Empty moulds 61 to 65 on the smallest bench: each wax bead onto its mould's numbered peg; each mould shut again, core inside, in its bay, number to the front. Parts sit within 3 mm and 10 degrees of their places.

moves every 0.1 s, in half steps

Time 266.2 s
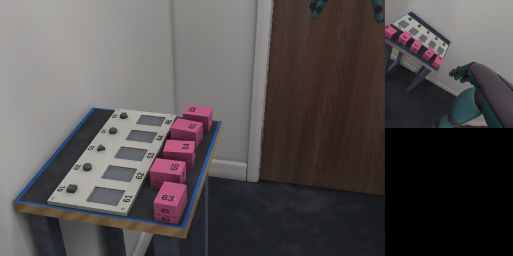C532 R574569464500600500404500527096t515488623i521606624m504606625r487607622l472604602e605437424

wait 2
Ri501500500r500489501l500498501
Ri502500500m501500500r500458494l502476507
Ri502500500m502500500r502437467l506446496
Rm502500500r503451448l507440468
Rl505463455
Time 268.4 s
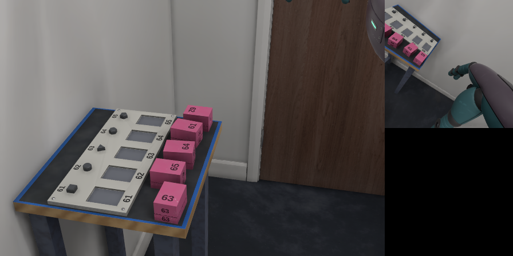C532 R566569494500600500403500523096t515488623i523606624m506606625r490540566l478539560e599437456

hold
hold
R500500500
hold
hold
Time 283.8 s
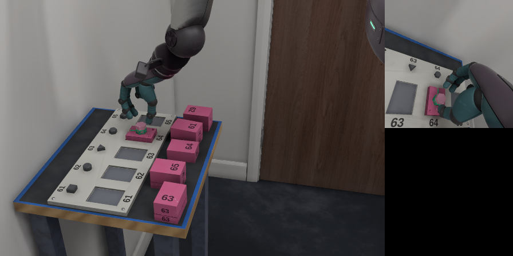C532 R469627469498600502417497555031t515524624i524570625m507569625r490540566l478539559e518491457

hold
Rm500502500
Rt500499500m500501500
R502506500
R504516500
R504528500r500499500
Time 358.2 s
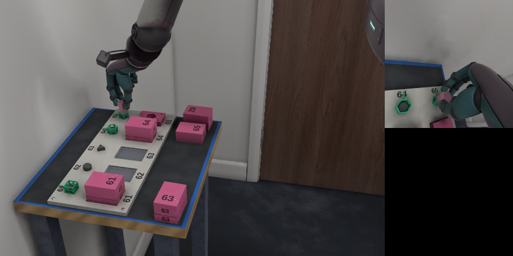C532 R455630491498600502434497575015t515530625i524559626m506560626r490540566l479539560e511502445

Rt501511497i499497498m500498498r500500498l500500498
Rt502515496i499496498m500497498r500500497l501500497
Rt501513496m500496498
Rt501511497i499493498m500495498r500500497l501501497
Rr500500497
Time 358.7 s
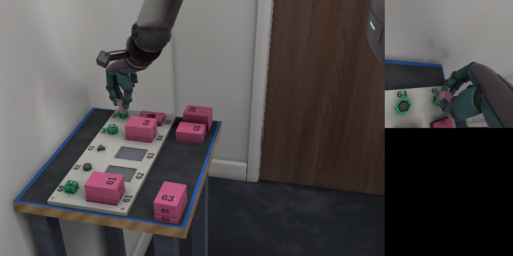C532 R455630491498600502434497575013t515533624i524560626m506561625r490540562l479539556e511502445

Rl500500498
R502494500r500501497l500500498
R502488500
R502482500i498494498r500501497l500501498
R504480500
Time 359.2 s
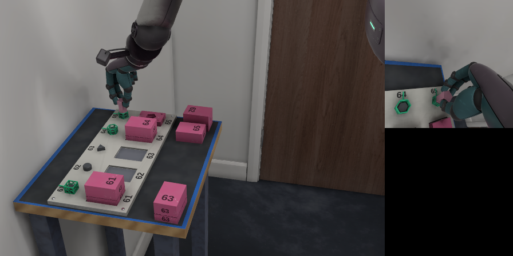C532 R455629491498600502434497575013t515533624i524560626m506560625r490541558l479540553e511501445

R516484498
R536490495r500501498l500501499
R560496489
R580500483
R582506482
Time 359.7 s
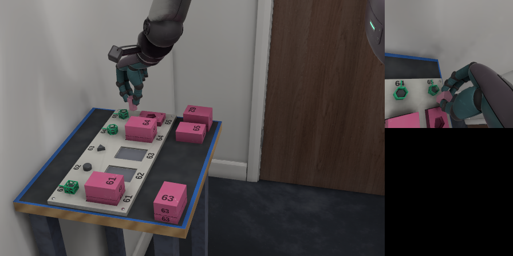C532 R464627490498600503434497575013t515532624i524560626m506560625r490542556l478542551e514495452

R566510485
R542510491
R522506494
hold
hold
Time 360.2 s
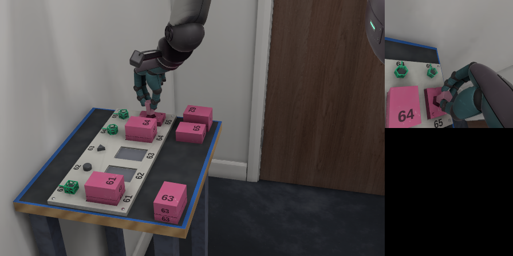C532 R473629488498600503434497575013t515532624i524560626m506560625r490542556l478542551e517494458

R502500500
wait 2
R502500498
R502504496502500500500
R502506496
R502508498
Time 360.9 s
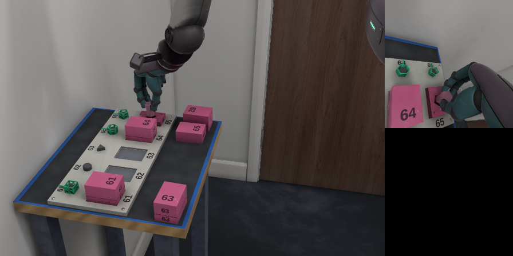C532 R473630487498600503434496575013t515532624i524560626m506560625r490542556l478542551e517495457

R502510500
R504510500
R502510500
R502510500
R502510500
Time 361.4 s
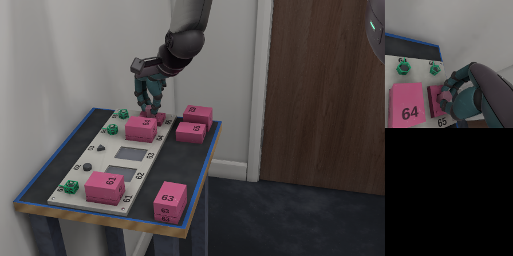C532 R473632487498600503434496575013t515532624i524560626m506560625r490542556l478542551e516497457

R502508500
R502506500
hold
R502500500
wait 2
R504500498t501506498i500497499m500498499
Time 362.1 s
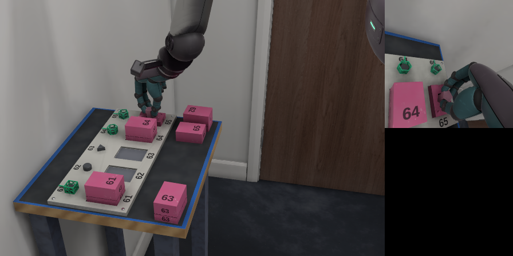C532 R473633487498600503434496575013t515532624i524560626m506560625r490542556l478542551e516498457

Rt500501500i500499500m500499500
R504498498t500498500i500502500m500502500
R504496498t500499500i499501500m500501500
R504488498t500498500i500503500m500503500
R502478500t500496500i500506500m500505500r500500501
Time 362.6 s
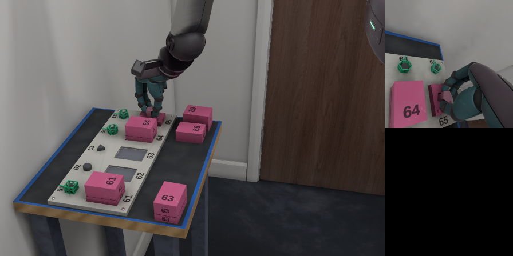C532 R473633487498600503434496575017t514530624i524562626m506563625r490542556l478542551e516497457

R502472500t500484500i500518500m500517500r500498503l500499504
R506472498500498500500t500476500i499521500m500520500r500498506l500499503
R520480488500486500500i500519499m500519500r500499504l501497504
R538488477500472500500r500500503l501498503
R565496461498454498500r500500502l501499503
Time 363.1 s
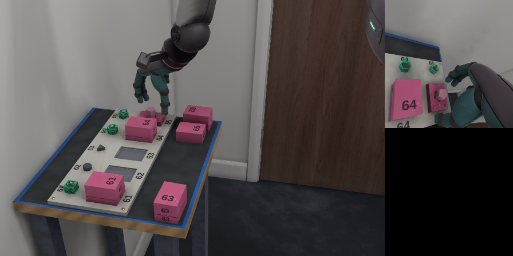C532 R476628485498600503429496570066t514506625i524587625m506587625r490540562l479539556e519492460

R585498448496438496500t501499500i500501500r500500502e560490595
R595500438496430496500r500500502l500500502
R593500438496430498500r500500502
R573508447496444500500r500500502
R551512463496460500500r500500502l500500501
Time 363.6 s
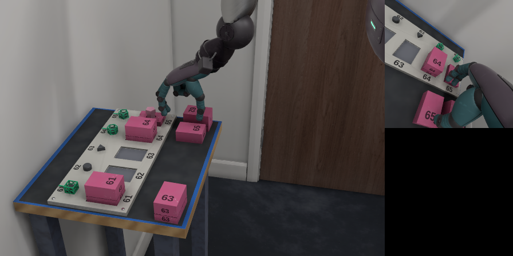C532 R494629473500600501405499531068t515505624i524588625m506588625r490540565l478539559e531491477

R528512481
R514506492498490500500
hold
hold
hold
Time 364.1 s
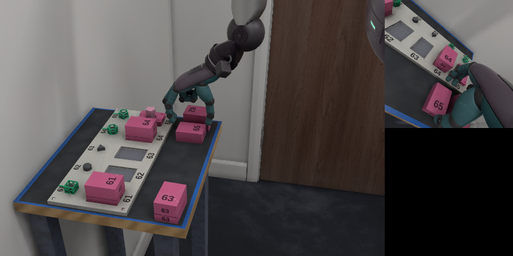C532 R497630471500600500402500522068t515505624i524588625m506588625r490540566l478539560e533492481

hold
R502510500
R502524500
R502536500
R502538500
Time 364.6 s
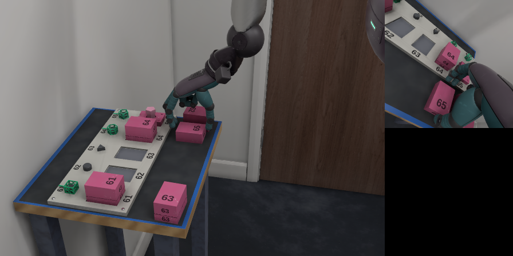C532 R497635471500600500402500522068t515505624i524588625m506588625r490540566l478539560e532496481

R502532500
R500520500t500505500i500494500m500495500
R498510500
Ri500494500m500495500
Rt500499500i500495500m500495500
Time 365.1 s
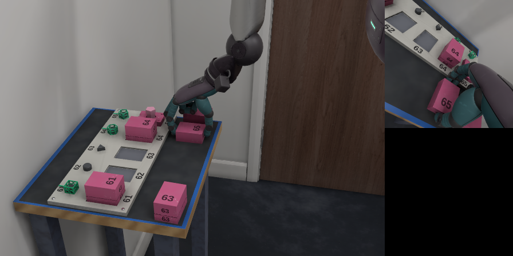C532 R497638471500600500402500522060t515508624i524582625m506583625r490540566l478539560e531500482

R500500500i500499500m500495500
Rt500502500m501500500
Rt500509500i499498500m500499500r500500499l501501499
Rt500513499i499495500m500497499r500500497l501501497
Rt500513499m500496499
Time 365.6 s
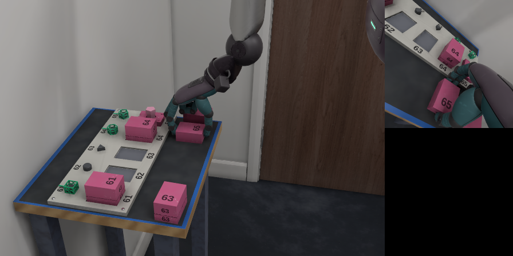C532 R497638471500600500402500522057t515509624i523582625m506582625r490540564l479539558e531500482

Rt501513499i500493500m500494499r500500497l501500497
Ri500492499m500493499r500500497
R500492500r500500497l500500498
R502482500r500500497l500500498
R502462498
R502438498i499494500r500501497l500501498
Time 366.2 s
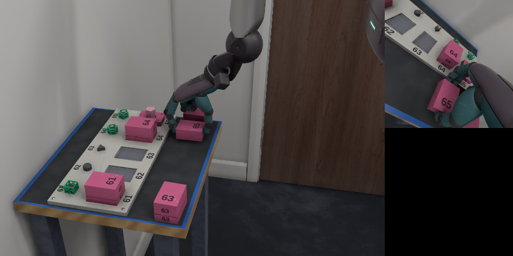C532 R497637471500600500402500522056t515510624i524580625m507581625r490540560l479539554e532498482

R494428504
R484436512
R461456527m499495499r499501498l500501499
R433476545
R411490560
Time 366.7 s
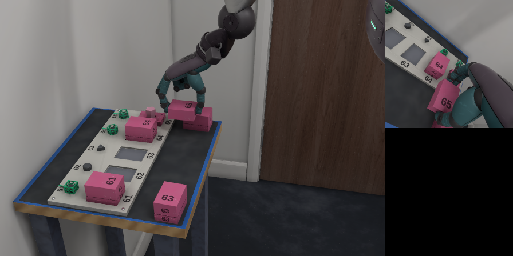C532 R491625475500600500402500522056t515510624i523580625m506581625r490541557l478541552e535487480

R401498568m500495499r500502499l500501499
R409502562
R431508549500500500500
R457510529
hold
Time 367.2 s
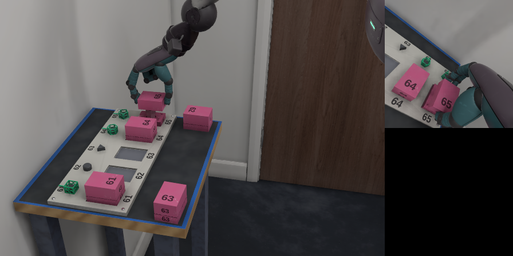C532 R473626487500600500402500522056t515510624i523580625m506581625r490543556l478542551e534493482

hold
hold
hold
R502500500
R502504500
R502508498
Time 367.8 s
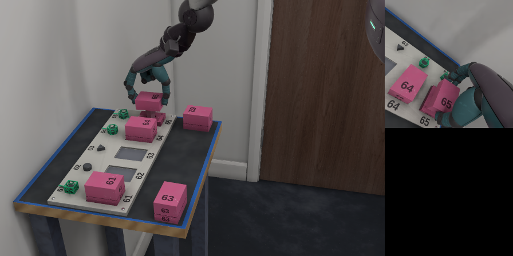C532 R472627488500600500402500522056t515510624i523580625m506581625r490543556l478542551e534494482

R502510498
R502510498
R504510500
R504510500
R502510500
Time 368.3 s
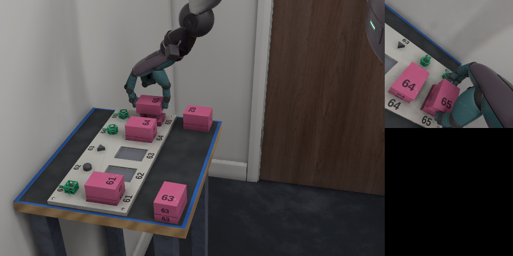C532 R473629488500600500402500522056t515510624i523580625m506581625r490543556l478542551e534496483

R502510498
R500510498
R502510498
R502510500
R502510500
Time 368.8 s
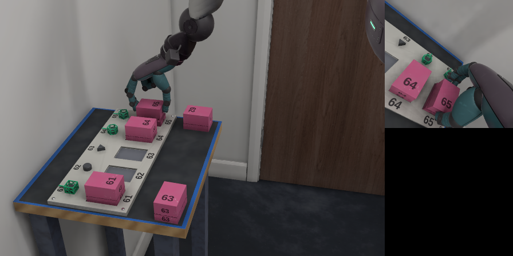C532 R473632487500600500402500522056t515510624i523580625m506581625r490543556l478542551e533498483

R502510500
R502510498
hold
Rt499512499i500494499
hold
hold
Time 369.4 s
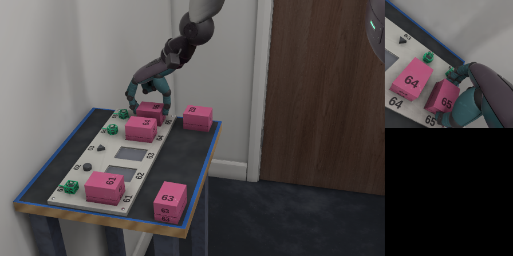C532 R473634487500600500402500522056t515510624i524581625m506581625r490543556l478542551e533500483

Rt500506500i500497500m500497500
R506500498t501500500i500500501m500499500
R506498498t500498500i500502500m500502500
R506496498t500499500m500501500
R504486498t500497500i500502500m500502500
R504472500498502500500t500495500i500505500m500505500r500499501l500500501
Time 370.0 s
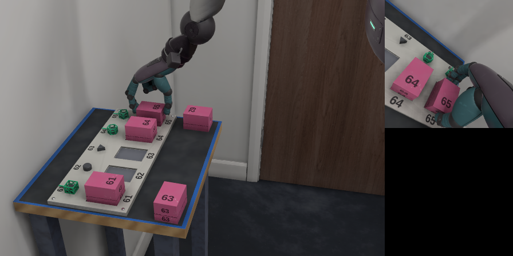C532 R473632487500600500402500522063t515507624i524585625m506585625r490543556l478542551e533499483

R504452500498506500500t500497500i500505500m500505500r500498504l501498503
R504436500500514500500i500503500l501497504
R510442496500534500500m500501500r500499506l500499503
R516458494500554500500l500499502
R524478496500574500500r500500502l500500502
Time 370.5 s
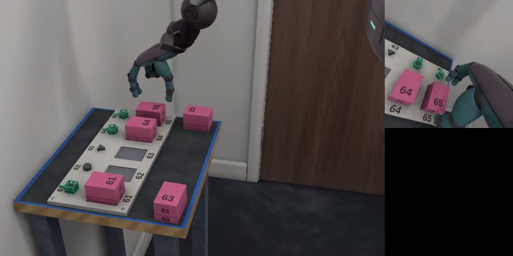C532 R475622487500600499410500543069t515505624i524589625m506589625r490541563l478540555e529488474

R528488499502586500500r500500502e421480353
R530494499502590498500r500500502l500500502
R530496499502588498500r500500502
R524498498502574498500r500500502l501500502
R518498498502558500500
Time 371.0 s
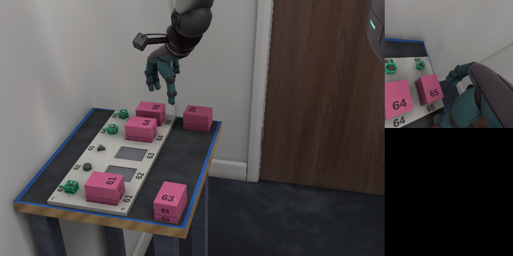C532 R481622487500600499451501587069t515505624i524589625m506589625r490541565l479539558e515486443

R514498498502544500500r500499501
R518502498502538498500l500500501e471578319
R516504498500536498500e484632268
R508498496500538500500e506676258
R502490496502542502500
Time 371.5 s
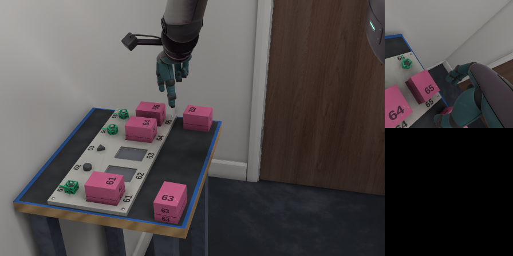C532 R484622486500600498479502598069t515505624i524589625m506589625r490540566l478540559e509504405

R508488496502548502500
R516494500502556500500
R524498502502570500500
R528500501502582498500e522590478
R532498499502590498500e510570504
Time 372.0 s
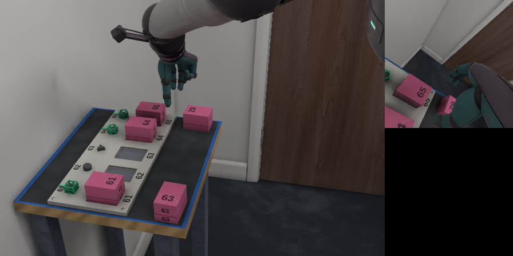C532 R487621485500600499527501596069t515505624i524589625m506589625r490540566l479540559e516531385

R532498499500594498500e498548526
R534498501500596500500e485528546
R534500501500596500500e477514560
R532500501498596500500e473504572
R532500499498596500500
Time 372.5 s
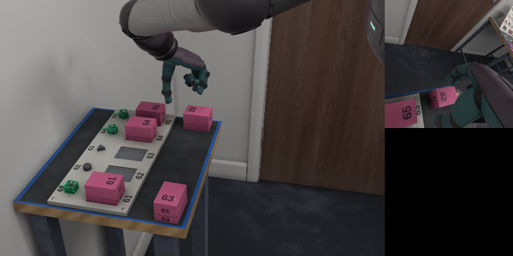C532 R494621485500600501583500556069t515505624i524589626m506589625r490540566l479540559e514538393

R532500499498596500500
R532502499498596500500
R530514499498592500500e478496590
R528524501498586500500e484504588
R524532500498568500500
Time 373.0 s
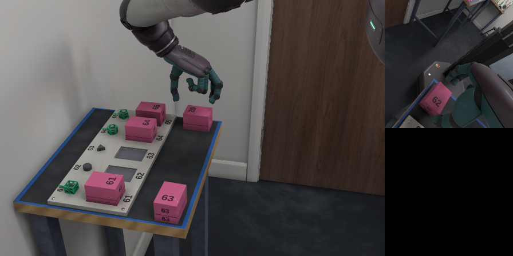C532 R500624484501600501600499491069t515505624i524589626m506589625r490540566l479540559e509537410

R516530500498548502500
R510520500498526502500
hold
hold
hold
hold
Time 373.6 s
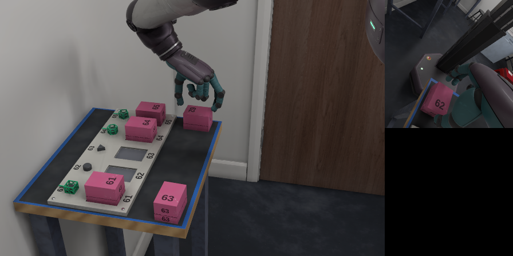C532 R501627484500600500597500475069t515505624i524589626m506589625r490540566l479540559e509538417

R502508500
R504520498
R504538498500502500500
R504548500
R502548500
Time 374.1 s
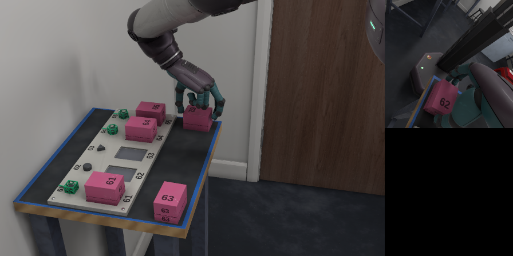C532 R502634484500600500597500474069t515505624i524589626m506589625r490540566l479540559e509540419

R502540500e508528512
R502528500
R502518500t500506500i500495500m500495500
R504508500
R506504500t500505500i500495500m500495500
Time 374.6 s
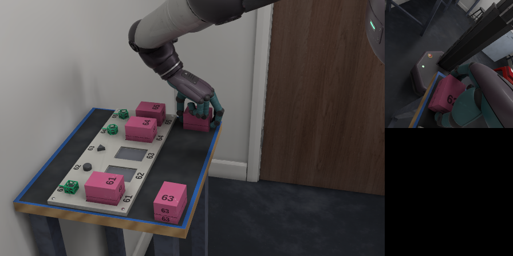C532 R502639484500600500597500474061t515509624i524584625m506585625r490540566l479540559e510544420

Rt499500500i500495500m500495500
Ri500495500m500495500
Rt500503500i499500500m500499500
Rt501509500i500499500m500499499r500500499l500500499
Rt501515500i500497500m500497499r500500497l500500497
R502498500t501515499i500495500m500495499l501500497
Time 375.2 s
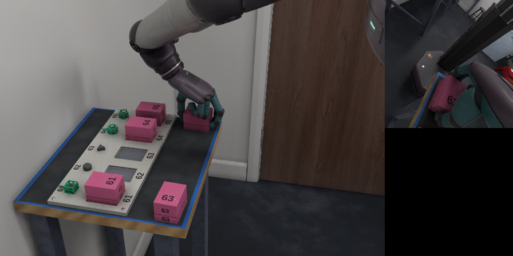C532 R502639484500600500597500474058t515510624i524582626m506583625r490540565l478540558e510544420

Rt501514499i499493499m500493499r500500497
Rr500500497l501501498
R500492498500494500500r500500497l500500498
R496482492500484500500r500500497l500500498
R486460484500468500500r500500497l500500498
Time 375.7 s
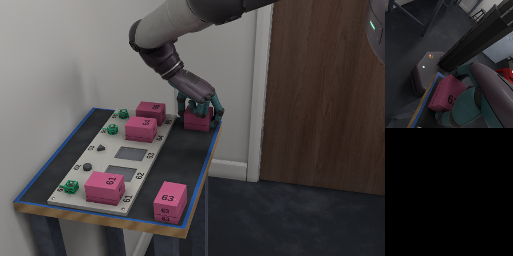C532 R502638483500600500597500478056t515511625i523582625m506582625r490540560l479540554e510544419

R477436472498446502500
R469426461498428502500r500501498l500501498e510468390
R463430453498416502500e520474378
R461448451500410500500e532486379
R461470449500408502500t500513499i500494500r500501499l500501499e538490387
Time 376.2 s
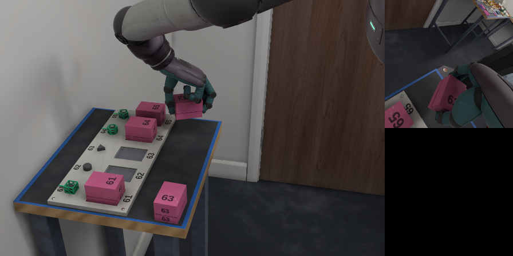C532 R495625475499600498596501529056t515511625i523582625m506582625r490540558l478541552e513538397

R461486451500408502500e544494395
R461496451498408502500e546500407
R459498451498406502500r499501499
R461498451500406502500
R461498451500408504500
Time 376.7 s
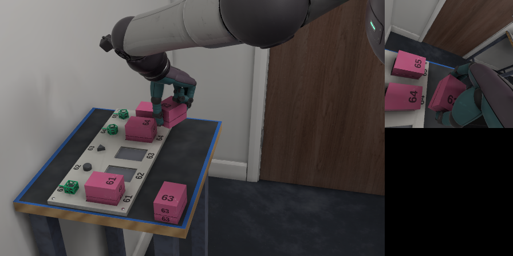C532 R486624465499600496561503579056t515511625i524582625m506582625r490542556l478542551e522536376

R461498451500408506500e541476437
R461498451498408506500e531464451
R461498451500408506500e521448462
R463498453500410506500e502426484
R465498455500416506500
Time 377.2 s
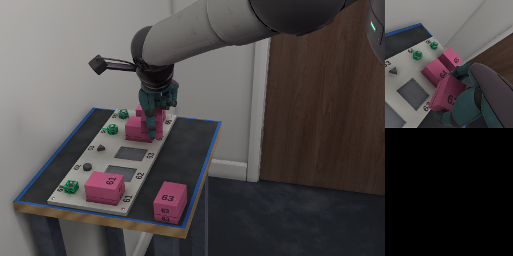C532 R476624453499600494489505599056t515511625i524582625m506582625r490542556l478542551e528527367

R471500461498422504500e438340587
R479502470500434502500e415310666
R478496476500446504500e420314717
R474488476502452506500e446366717
R471488471500450508500e471418689
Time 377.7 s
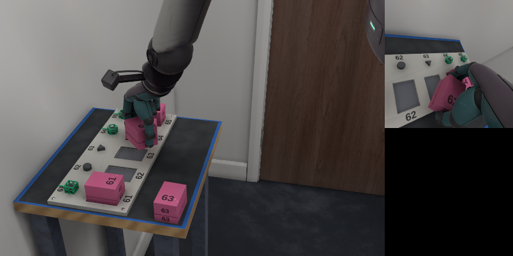C532 R471625447500600494444505583056t515511625i524582625m506582625r490542556l478542551e514493398

R467500463498438508500e481460670
R463514457498426508500e485496660
R461534455498418508500e487526652
R463550455496418508500e489554638
R473552463496434508500e492562608
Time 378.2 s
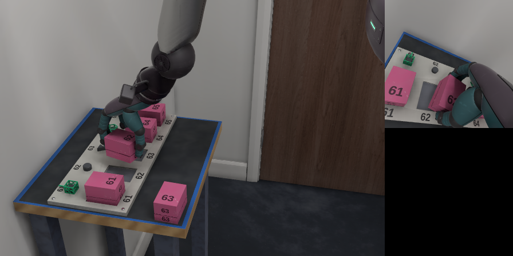C532 R463629438499600493410502543056t515511625i524582625m506582625r490542556l478542551e511492430

R482542476496452506500e497552580
R492526488498472504500e499534548
R500514496e500520526
R504506498e500510510
Re500504504
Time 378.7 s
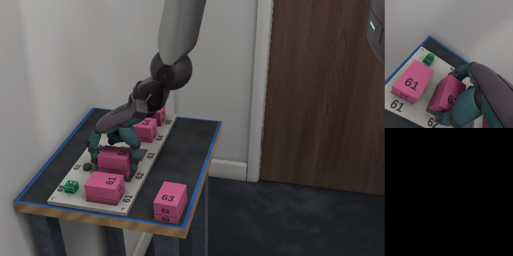C532 R460635434498600492402499522056t515511625i524582625m506582625r490542556l478542551e510498440

hold
hold
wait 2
R502502502
R504508504500502500500
R504510504
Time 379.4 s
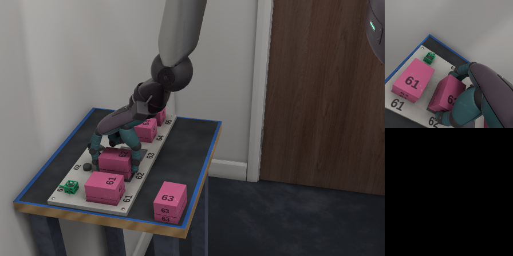C532 R460636435498600492403500522056t515511625i524582625m506582625r490542556l478542551e510499441

R504510502
R502506502
R504504504
R502502504504500498500
R502500502508500498500
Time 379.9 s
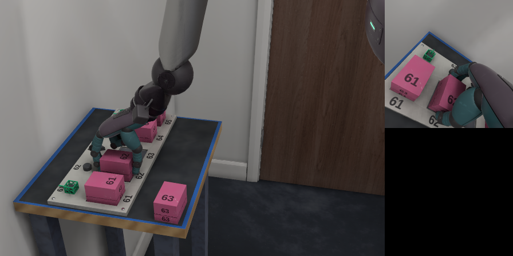C532 R461638435498600493403500523056t515511625i524582625m506582625r490542556l478542551e510501440

R502500498512500496500
R500502496514500498500
R500500496510500498500
R502500498
hold
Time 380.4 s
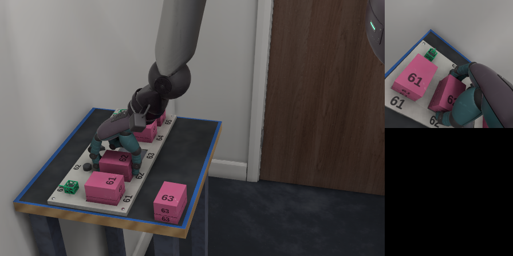C532 R460638435500600500403500523056t515511625i524582625m506582625r490542556l478542551e508501431

hold
R504500502t501508500i500496500m500496500r500501500
R506500500t500501500i500499500m500499500r500501500
Rt500498500i500502500m500502500r500499500
R504496500t500497500i500504500m500504500r500499500
R502486500t500495500i500506500m500506500r500499501l500499501
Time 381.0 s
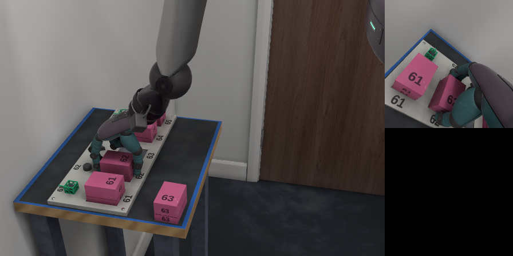C532 R461638435500600500403500523061t515509625i524584626m506584625r490541556l478542551e508500430

R498476500t500495500i500505500m500506500r500500504l500500503
R498472500t500497500m500503500r500499503l500499504
R498474500t500504500i500496500m500495500r500499508l501498507
Rt500504500m500495500
R500494502t500504500i500496500m500495500
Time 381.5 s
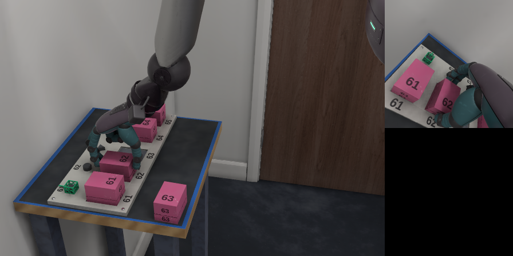C532 R460633434500600500403500523063t515508625i524585626m506585625r490540565l479539558e509496430

Rt500504500i500495500m500495500
Rt500499500m500495500
Ri500495500m500499500
Rt500503500i500499500m500499500
Rt501510500i499499500m500498500r500500498l500500498
Rt501514499i499497499m500495499r500500497
Rr500500497l501500497
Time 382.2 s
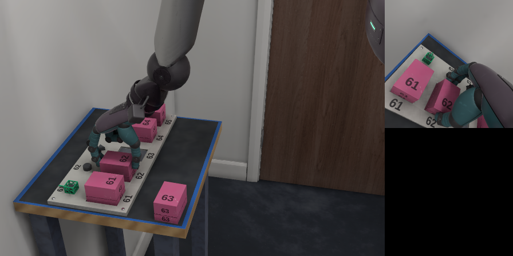C532 R460633434500600500403500523058t515509625i523582625m506582625r490540564l478539558e509496430

Rt500512499i500493499m500493498r500500497
Ri500493500r500500497l501501498
Rm500493499r500500497l501501498
Rr500500497l500500498
Rl500500498
R502498502r500501497l500500498
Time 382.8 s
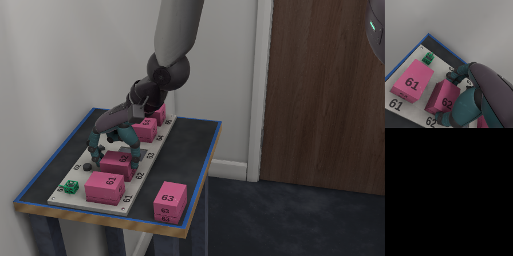C532 R460633434500600500403500523056t515510624i524581625m506581625r490540559l479540554e509496430

hold
Rl500501498
hold
Rr500501499l500501499
R502492502
R502484502
